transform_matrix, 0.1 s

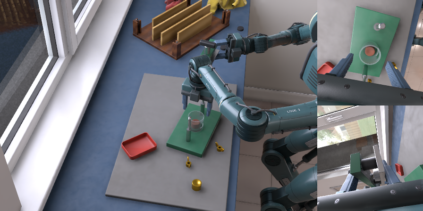R 499 -137 216, 91 41 0, 0 0 -100, 52. L 514 118 135, 0 -1 -100, -98 21 0, 80. Base. Camera 429 1337 1305, 13 -71 -69, -98 -19 1
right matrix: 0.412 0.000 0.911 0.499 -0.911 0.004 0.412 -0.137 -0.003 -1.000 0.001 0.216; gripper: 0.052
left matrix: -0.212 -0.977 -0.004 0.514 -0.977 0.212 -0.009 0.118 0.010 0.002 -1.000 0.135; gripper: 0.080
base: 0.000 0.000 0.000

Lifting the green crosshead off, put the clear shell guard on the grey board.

right matrix: 0.412 0.015 0.911 0.498 -0.911 0.032 0.412 -0.136 -0.023 -0.999 0.027 0.220; gripper: 0.012
left matrix: -0.212 -0.977 -0.005 0.513 -0.977 0.212 -0.008 0.118 0.009 0.003 -1.000 0.128
